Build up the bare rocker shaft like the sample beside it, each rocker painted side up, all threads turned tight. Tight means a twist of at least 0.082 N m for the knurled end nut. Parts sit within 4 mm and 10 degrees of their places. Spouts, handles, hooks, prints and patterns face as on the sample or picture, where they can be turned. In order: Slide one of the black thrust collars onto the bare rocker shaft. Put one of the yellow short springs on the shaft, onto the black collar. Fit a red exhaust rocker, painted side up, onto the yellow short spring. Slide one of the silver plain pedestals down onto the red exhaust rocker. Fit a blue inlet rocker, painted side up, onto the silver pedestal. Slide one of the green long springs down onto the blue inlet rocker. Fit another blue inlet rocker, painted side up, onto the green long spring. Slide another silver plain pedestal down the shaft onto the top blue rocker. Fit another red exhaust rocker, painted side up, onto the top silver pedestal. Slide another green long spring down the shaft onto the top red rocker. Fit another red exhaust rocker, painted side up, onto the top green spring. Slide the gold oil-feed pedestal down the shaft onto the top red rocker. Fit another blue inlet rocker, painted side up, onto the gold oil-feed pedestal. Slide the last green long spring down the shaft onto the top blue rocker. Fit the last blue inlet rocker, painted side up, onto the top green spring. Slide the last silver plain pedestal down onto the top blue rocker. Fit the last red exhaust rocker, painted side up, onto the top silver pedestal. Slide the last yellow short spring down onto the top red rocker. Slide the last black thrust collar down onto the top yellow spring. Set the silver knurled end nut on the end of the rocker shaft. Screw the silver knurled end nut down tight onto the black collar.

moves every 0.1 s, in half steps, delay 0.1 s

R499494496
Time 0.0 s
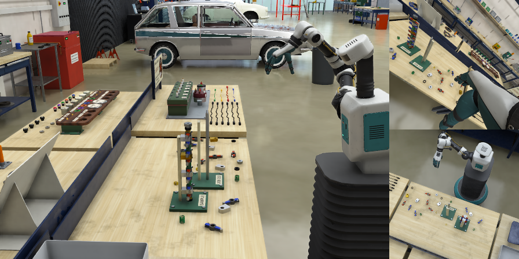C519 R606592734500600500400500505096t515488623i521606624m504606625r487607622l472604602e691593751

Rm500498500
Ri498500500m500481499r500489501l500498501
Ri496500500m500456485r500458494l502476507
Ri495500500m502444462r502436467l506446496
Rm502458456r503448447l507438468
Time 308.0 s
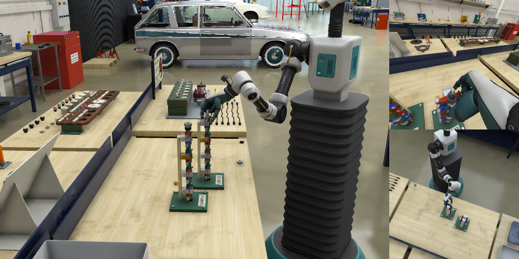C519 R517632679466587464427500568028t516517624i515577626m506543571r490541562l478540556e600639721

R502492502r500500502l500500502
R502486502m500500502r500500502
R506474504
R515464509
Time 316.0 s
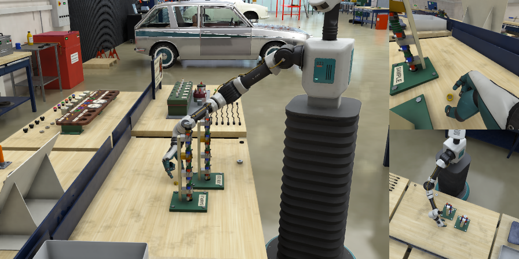C519 R481700677530586460421500439027t515518624i515576625m506543574r490541566l478539559e548619743

hold
R499506492502502500500t500504500i500495500
R496518483
R495530479t500504500i500495500
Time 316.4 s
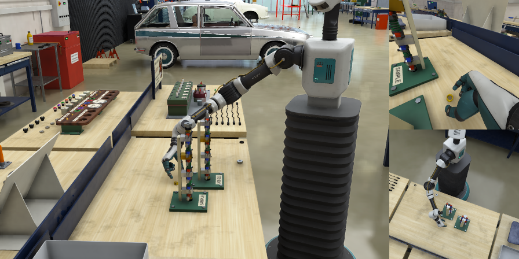C519 R480701676530587460420500440024t515519624i515574626m506543574r490541566l478539559e548620742

R497534481t500504500i500495500
R500528488i500495500
R503516494t500504500i500495500
R502504498t500504500i500494500
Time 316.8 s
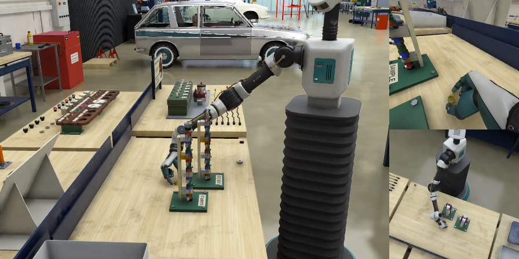C519 R479708673530587460420500440017t515524624i515568626m506543574r490541566l478539559e548624731

Rt500504500i500494500
Rt499504500i500494500
Rt499505500i500494500
R504498501t499505500i500494500
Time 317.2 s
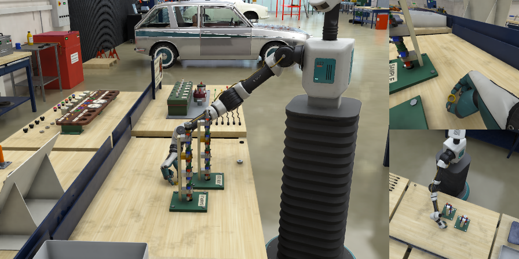C519 R479708673530587460420500440011t516527625i515562626m506543574r490541566l478539559e548625729

Rt499506500i501493500
Rt500504499i501495498m500500499r500500499
Rt499506498i501494497m500500497r500500497l501500498
hold
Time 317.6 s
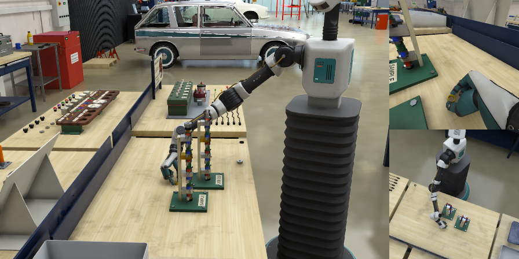C519 R479708673530587460420500440009t516528625i516559626m506543574r490541566l478539559e548624729

R506494499m500500497r500500497l501500497
R504488499i501495499m500500497r500500497
R504474501500502500500
R502458500t501505499i501496499m500500497r499501498l500501499
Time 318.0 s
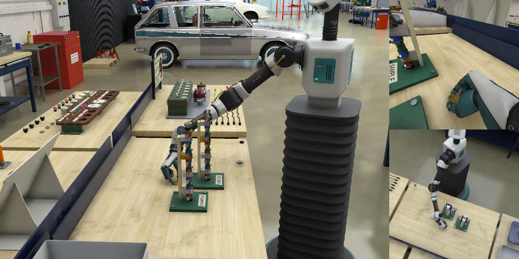C519 R479708673530587460420500440008t515528624i516559626m506544570r490540562l479539556e548625730

R502450500500502500500l500501499
R494446497500504500500
R490452497500506500500
R491464495
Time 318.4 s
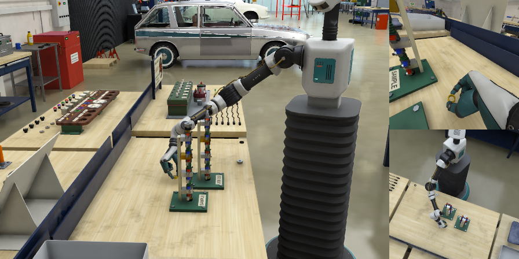C519 R478699673529587460419500442009t515528624i516559626m507544568r490541561l479540555e548621738

R495476495500504500500
hold
hold
R502496500
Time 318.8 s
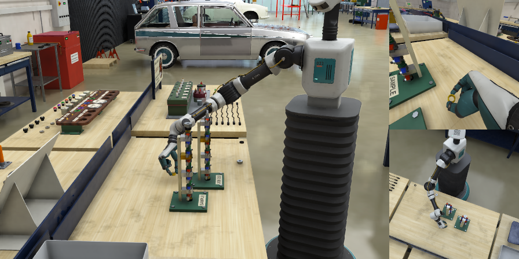C519 R477696672529587459417500444009t515528624i516559626m507544568r490541561l479540555e547619741

hold
hold
hold
B500505493
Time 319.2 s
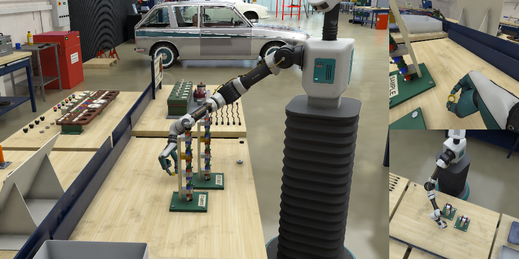C519 R476696672528587459417500444009t515528624i516559626m507544568r490541561l479540555e547619741

Rt502505499 B499513481
B499523466
B499532453
B499539443
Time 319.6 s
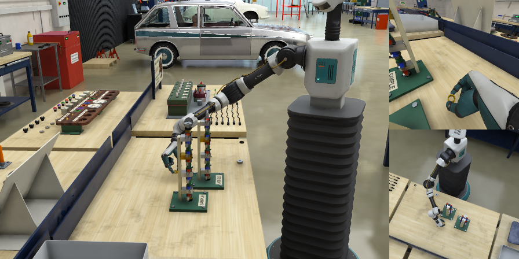C519 R480696682526587457414501449009t516528624i516559626m507544568r490541561l479540555e553619745

B499545434
B500550426
B500552423
B500554421
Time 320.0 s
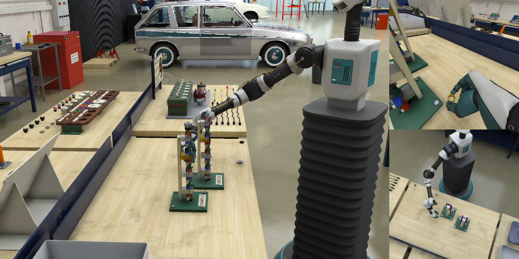C519 R497695707517587453406500467009t516528624i516559626m507544568r490541561l479540555e579619754

B500553422
B500549427
B499544435
B499538444
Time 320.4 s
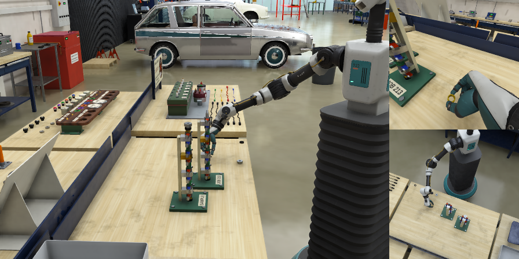C519 R521695731506587451401500488009t516528624i516559626m507544568r490541561l479540555e611619760

B499530455
B499521468
B499511483
hold
